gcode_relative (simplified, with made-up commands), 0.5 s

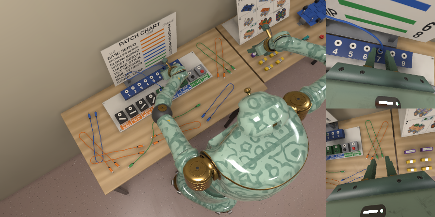R 418 -402 248, 49 5 -87, 8 -100 -1, 26. L 649 -13 65, 65 -1 -76, -1 -100 0, 26. Base. Camera 35 424 1412, 29 -21 -93, -55 -83 1

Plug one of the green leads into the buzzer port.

T2 G91 G1 X-75.2 Y36.1 Z84.7 A0.5 B0.1 C-0.4 S25.9
